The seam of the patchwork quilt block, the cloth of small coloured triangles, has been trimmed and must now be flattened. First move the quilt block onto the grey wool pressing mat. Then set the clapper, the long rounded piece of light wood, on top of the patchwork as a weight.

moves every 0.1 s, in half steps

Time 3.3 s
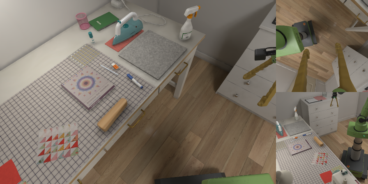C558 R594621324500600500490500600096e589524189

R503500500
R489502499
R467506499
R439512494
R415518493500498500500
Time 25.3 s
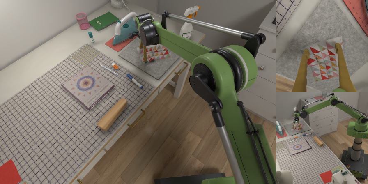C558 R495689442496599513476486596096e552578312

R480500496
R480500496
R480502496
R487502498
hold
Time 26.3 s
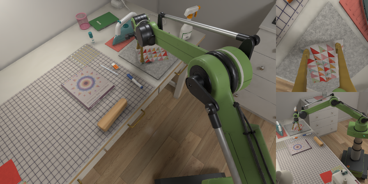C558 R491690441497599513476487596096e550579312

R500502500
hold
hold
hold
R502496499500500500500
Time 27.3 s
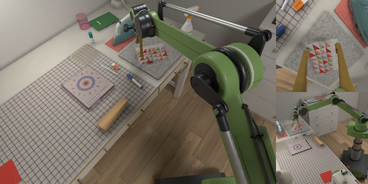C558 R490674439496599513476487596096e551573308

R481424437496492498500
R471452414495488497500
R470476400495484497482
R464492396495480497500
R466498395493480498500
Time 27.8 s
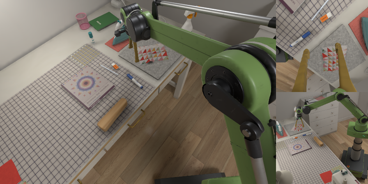C558 R481665415498600509462491592093e550558294

R466498392492478497500
R467498397492476497500
R466498395492476497500
R465498394492476499500
R466498395492476499500
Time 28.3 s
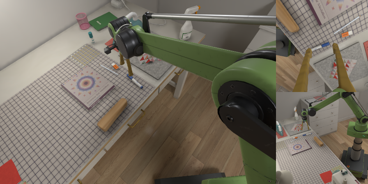C558 R472665387499600503443497582078e549548280

R466498395493474498500
R467498397496474498500
R467500397497476500500
R466498395498478501500
R464498396498480501500
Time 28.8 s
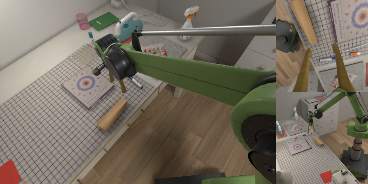C558 R463665359500600501427499568078e549540266

R464498396498482501500
R467504399497482500500
R473524413497486500500
R479544432498492501500
R488550461
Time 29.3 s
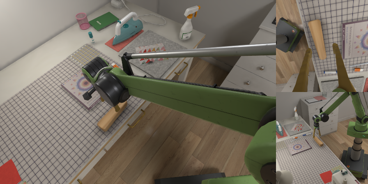C558 R455672337499600501419499559078e548536256

R496542483
R502526496497500500500
hold
hold
hold
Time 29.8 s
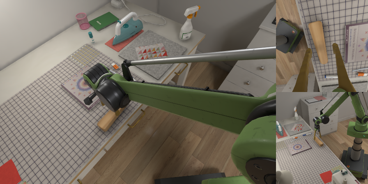C558 R455676336499600500419499559078e545538257

R506512495500498500500
R511526491
R511542491
R509548495500498500500
R506544498
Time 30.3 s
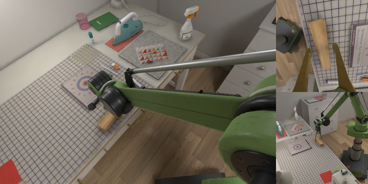C558 R456686334499600501418499558078e543539259

R503532500
R501516502
hold
R503498500
R503498500500500500460
R503498500500500500460
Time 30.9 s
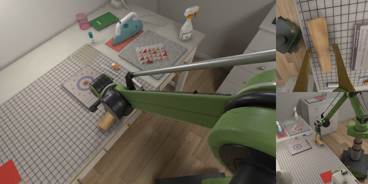C558 R456689334500600501418499558078e541541261

R503498500500500500460
R501498502498500501460
R501498502498500501460
R503498500500500500460
R502498499500500500460
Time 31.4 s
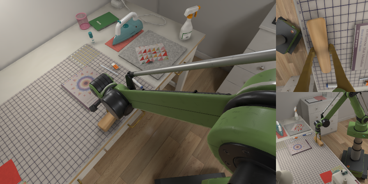C558 R456689334499600500418499558049e541541261

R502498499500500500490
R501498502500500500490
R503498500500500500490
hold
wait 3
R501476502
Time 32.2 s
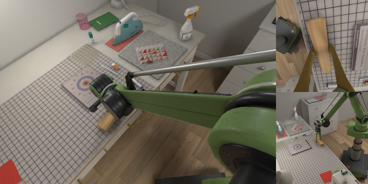C558 R456689334499600500418499558048e541541261

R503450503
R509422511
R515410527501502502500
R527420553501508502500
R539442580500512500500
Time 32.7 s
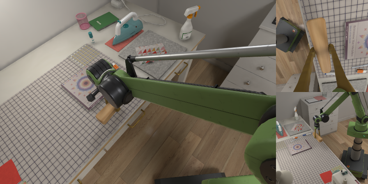C558 R459672339499600500420499559048e549536257

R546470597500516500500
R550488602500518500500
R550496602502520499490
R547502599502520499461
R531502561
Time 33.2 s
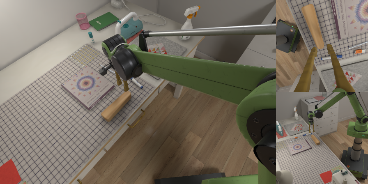C558 R471668365499600500430500572034e551540268

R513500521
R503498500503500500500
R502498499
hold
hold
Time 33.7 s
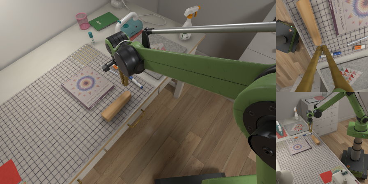C558 R472668368499600500432499573000e551540269

R494500484500498500540
R484502466500496500540
R477502454500492500540
R474502451500490500540
R474504451500490500540
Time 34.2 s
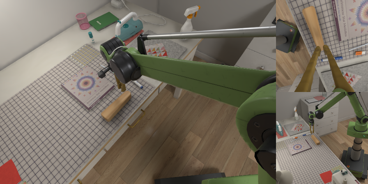C558 R467669359499600501428499569014e550539265

R474508448498490501540
R475516453498492501540
R478522456498494501540
R483528465500496500537
R491526477
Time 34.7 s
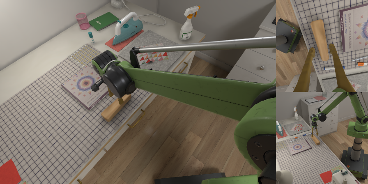C558 R461674347499600501424499565059e548538261

R495516488
hold
hold
hold
R504514502498498501500
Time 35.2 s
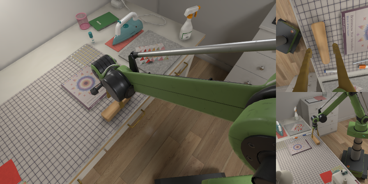C558 R460676346499600501424499564078e547539261

R503534503
R503550503500498500500
R503554500
R503546500
R501536502
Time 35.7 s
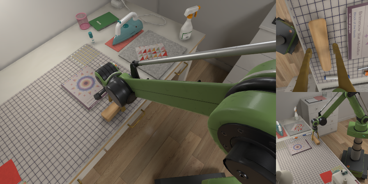C558 R460688346499600501423499563078e542543266

R503518500
R503504500
hold
R501498502500500500460
R501498502500500500460
